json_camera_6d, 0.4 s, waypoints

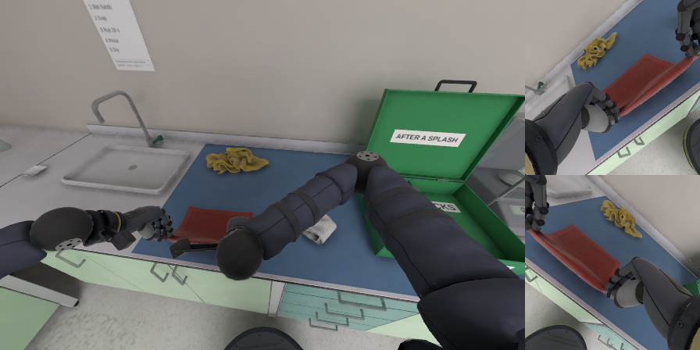R -74 193 481, -10 73 68, -3 -68 73, 0, tips 16 43 123, 21 52 125, 4 55 126, -13 49 121, -28 51 110. L -279 173 501, 10 75 65, -31 65 -69, 0, tips 16 -41 123, 21 -56 126, 4 -55 125, -12 -50 122, -27 -52 109. Base. Head -6 43. Camera 1477, 0 -73 -68
{"right": {"position": [-0.074, 0.193, 0.481], "rotation": [-0.994, -0.053, -0.095, -0.034, -0.681, 0.731], "gripper": 0.000, "thumb": [0.016, 0.043, 0.123], "index": [0.021, 0.052, 0.125], "middle": [0.004, 0.055, 0.126], "ring": [-0.013, 0.049, 0.121], "little": [-0.028, 0.051, 0.110]}, "left": {"position": [-0.279, 0.173, 0.501], "rotation": [0.945, 0.130, -0.299, -0.309, 0.649, -0.695], "gripper": 0.000, "thumb": [0.016, -0.041, 0.123], "index": [0.021, -0.056, 0.126], "middle": [0.004, -0.055, 0.125], "ring": [-0.012, -0.050, 0.122], "little": [-0.027, -0.052, 0.109]}, "base": [0.000, 0.000, 0.000], "head": [-0.099, 0.750]}

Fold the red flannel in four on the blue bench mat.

{"right": {"position": [-0.071, 0.163, 0.527], "rotation": [-0.994, -0.052, -0.095, -0.034, -0.681, 0.732], "gripper": 0.000, "thumb": [0.017, 0.054, 0.119], "index": [0.020, 0.046, 0.122], "middle": [0.005, 0.051, 0.124], "ring": [-0.013, 0.050, 0.121], "little": [-0.027, 0.051, 0.110]}, "left": {"position": [-0.277, 0.143, 0.548], "rotation": [0.946, 0.130, -0.298, -0.309, 0.649, -0.696], "gripper": 0.000, "thumb": [0.016, -0.049, 0.120], "index": [0.020, -0.049, 0.124], "middle": [0.004, -0.052, 0.124], "ring": [-0.012, -0.050, 0.122], "little": [-0.027, -0.052, 0.109]}, "base": [0.000, 0.000, 0.000], "head": [-0.099, 0.750]}
